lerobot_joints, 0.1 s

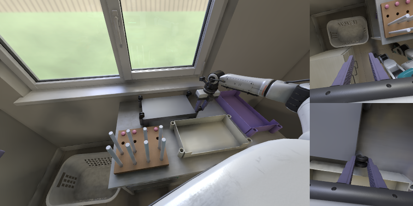R joints 63 73 -77 79 -97 71 -158, 456 -523 848, 7 -2 -100, -27 -96 0, 34. L joints 115 64 -87 117 109 -104 35, 379 282 1134, 8 -3 -100, -34 -94 0, 44. Torso joints 403. Base. Head -25 44. Camera 141 -32 1376, 65 -31 -69, -42 -91 0
{"right_j1.pos": 62.6, "right_j2.pos": 73.1, "right_j3.pos": -77.3, "right_j4.pos": 79.5, "right_j5.pos": -96.8, "right_j6.pos": 71.3, "right_j7.pos": -157.5, "right_grip.pos": 26, "left_j1.pos": 115.2, "left_j2.pos": 64.3, "left_j3.pos": -86.8, "left_j4.pos": 116.7, "left_j5.pos": 109.2, "left_j6.pos": -103.8, "left_j7.pos": 35.5, "left_grip.pos": 34, "t1.pos": 402.6, "forward.pos": 0.0, "left.pos": 0.0, "turn_left.pos": 0.0, "pan.pos": -25.1, "tilt.pos": 43.9}

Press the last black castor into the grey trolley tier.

{"right_j1.pos": 60.8, "right_j2.pos": 71.6, "right_j3.pos": -78.1, "right_j4.pos": 77.2, "right_j5.pos": -96.8, "right_j6.pos": 68.7, "right_j7.pos": -158.2, "right_grip.pos": 18, "left_j1.pos": 115.1, "left_j2.pos": 63.2, "left_j3.pos": -86.9, "left_j4.pos": 115.8, "left_j5.pos": 109.1, "left_j6.pos": -103.9, "left_j7.pos": 35.7, "left_grip.pos": 34, "t1.pos": 401.3, "forward.pos": 0.1, "left.pos": 0.0, "turn_left.pos": 0.0, "pan.pos": -25.2, "tilt.pos": 43.9}
